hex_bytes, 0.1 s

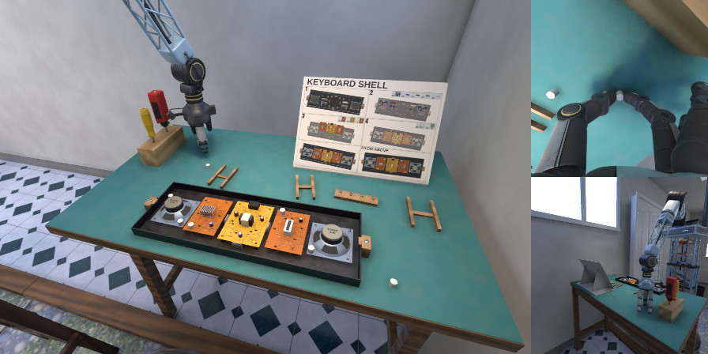R -257 497 883, 0 100 0, -24 0 97, 11, tips 0 -17 176, 30 118 162, 0 17 178, -30 121 160. Base. Camera 523, -2 60 80, 100 4 0

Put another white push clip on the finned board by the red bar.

7F77C0764800800800FFF8008008008007EF80A800800800800800800800800800
